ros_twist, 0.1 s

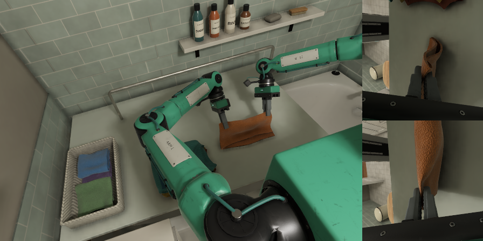R 542 -158 92, -61 21 -76, 79 16 -59, 5. L 545 45 95, -62 -5 -78, 79 -4 -62, 5. Base. Camera 5 320 820, 66 -10 -74, -29 -95 -13

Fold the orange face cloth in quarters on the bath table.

right_twist: {linear: {x: 0.053, y: -0.002, z: -0.046}, angular: {x: 0.00, y: 0.00, z: 0.00}}
right_gripper: {position: 0.000}
left_twist: {linear: {x: 0.052, y: 0.001, z: -0.042}, angular: {x: 0.01, y: 0.03, z: -0.04}}
left_gripper: {position: 0.004}
cmd_vel: {linear: {x: 0.000, y: 0.000}, angular: {z: 0.00}}
